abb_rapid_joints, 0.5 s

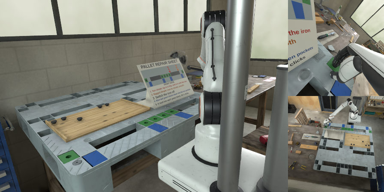R joints 54 31 91 -38 28 38, 463 -605 1003, 1 -3 -100, 27 -96 3, 32, tips 22 38 177, 33 91 177, 9 92 177, -14 57 94, -30 56 84. Torso joints 573. Base. Camera -249 589 1396, 73 -62 -28, -66 -75 -6
MoveAbsJ [54.2,31.4,90.6,-38.2,27.7,37.8], vmax, fine, tool0;
g_MoveTo 32.0;
Set_thumb [21.6,38.2,176.6];
Set_index [32.8,90.9,176.9];
Set_middle [8.7,92.1,176.7];
Set_ring [-14.0,57.2,93.6];
Set_little [-30.3,55.6,84.2];
Set_torso [572.9];
Set_base [0.0,0.0,0.0];

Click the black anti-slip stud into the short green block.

MoveAbsJ [53.5,28.2,91.1,-35.4,32.4,32.8], vmax, fine, tool0;
g_MoveTo 50.8;
Set_thumb [21.6,33.3,176.6];
Set_index [34.2,106.9,179.8];
Set_middle [8.7,105.0,178.9];
Set_ring [-14.1,57.3,93.2];
Set_little [-30.3,55.7,85.0];
Set_base [0.0,0.2,0.0];
